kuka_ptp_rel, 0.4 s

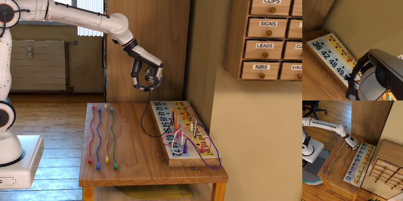R joints -21 2 102 -35 52 5, 615 161 947, 0 -19 -98, 99 17 -3, 0, tips 25 53 155, 28 79 157, 9 64 89, -15 61 79, -31 59 72. Torso joints 332. Base. Camera 454 -1250 1438, 12 93 -35, 99 -11 5

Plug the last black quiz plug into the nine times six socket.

PTP_REL {A1 2.17, A2 6.76, A3 -5.36, A4 -18.83, A5 5.21, A6 5.04}
